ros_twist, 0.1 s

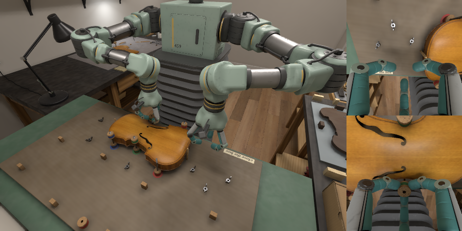R 391 -15 919, 0 0 -100, -49 -87 0, 20, tips 0 -18 131, 16 9 131, -16 9 131. L 442 253 959, 0 0 -100, 55 -84 0, 38, tips 0 27 133, 23 -14 133, -23 -13 133. Base. Camera 845 346 1392, -68 -38 -62, -49 87 0

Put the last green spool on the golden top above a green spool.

right_twist: {linear: {x: 0.000, y: 0.000, z: -0.041}, angular: {x: 0.00, y: 0.00, z: 0.00}}
right_gripper: {position: 0.005}
right_thumb: {thumb_x: 0.000, thumb_y: -0.011, thumb_z: 0.003}
right_index: {index_x: 0.010, index_y: 0.010, index_z: 0.000}
right_middle: {middle_x: 0.000, middle_y: 0.000, middle_z: 0.000}
left_twist: {linear: {x: 0.000, y: 0.000, z: 0.000}, angular: {x: 0.00, y: 0.00, z: 0.00}}
left_gripper: {position: 0.038}
left_thumb: {thumb_x: 0.000, thumb_y: 0.000, thumb_z: 0.000}
left_index: {index_x: 0.000, index_y: 0.000, index_z: 0.000}
left_middle: {middle_x: 0.000, middle_y: 0.000, middle_z: 0.000}
cmd_vel: {linear: {x: 0.000, y: 0.000}, angular: {z: 0.00}}
